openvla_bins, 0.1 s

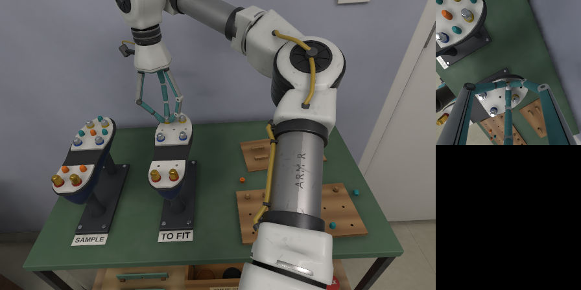R -136 -74 708, 6 74 67, 84 -40 37, 10, tips 0 -12 199, 9 5 199, -11 6 199. Base. Camera 590, -6 -74 -67

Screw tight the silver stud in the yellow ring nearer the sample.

128 128 128 130 155 151 0 128 128 128 128 128 128 128 128 128 128 128 128
